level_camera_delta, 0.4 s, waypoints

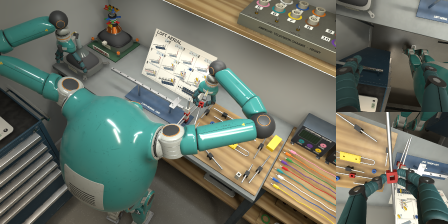R 220 956 815, -12 99 4, -94 -12 31, 19, tips 0 -18 145, 12 18 146, -12 18 146. L -403 852 935, 0 100 0, 89 0 -46, 126, tips 0 75 145, 12 -74 147, -12 -74 147. Base. Camera 1186, 5 78 62, 100 -6 0

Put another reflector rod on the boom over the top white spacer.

R473474540501533500486t500512495i500490496m500490497 L500500500 B500500500
